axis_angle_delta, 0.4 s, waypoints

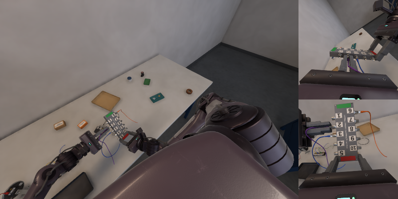R 400 -83 175, 81 36 -45, 30 -93 -21, 60. L 468 -14 252, 29 -94 -20, -77 -10 -63, 7. Camera 116 -46 846, 50 -38 -78, -60 -80 0

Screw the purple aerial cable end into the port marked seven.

right position: 0.0 0.0 0.2; rotation: 0.08 -0.91 0.42 0.2; gripper: 5.0
left position: 0.0 0.0 0.0; rotation: 0.78 0.53 -0.33 0.3; gripper: 2.2
